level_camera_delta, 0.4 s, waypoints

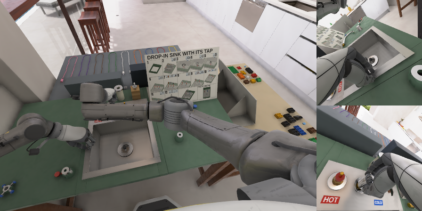R -262 585 489, -1 100 -1, 12 1 99, 28, tips 15 27 134, 26 71 136, 7 71 135, -11 46 61. L -337 627 272, 1 100 0, -98 1 -21, 5, tips 17 -40 135, 25 -61 135, 7 -61 135, -11 -44 71. Base. Head -12 50. Camera 1497, 0 77 64, 100 0 0

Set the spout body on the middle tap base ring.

R500500500500575498485t501518495i499491498m499493497r500499500 L499506499500500500503t500500500i501494501m499499501r500500500 B500500500 E499499
